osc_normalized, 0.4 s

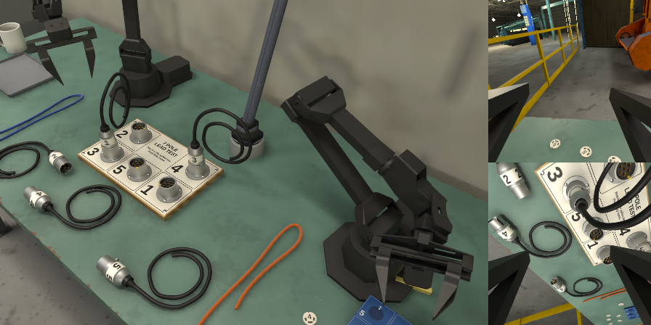R 338 -246 268, 5 30 -95, -96 29 5, 66. L 249 609 230, 93 37 -6, 35 -91 -21, 66. Camera 633 660 794, -50 -53 -68, -73 68 1

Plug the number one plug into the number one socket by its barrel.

[0.059, 0.015, -0.085, -0.062, 0.463, -0.518, -1.00, 0.000, 0.000, 0.000, 0.000, 0.000, 0.000, -1.00]
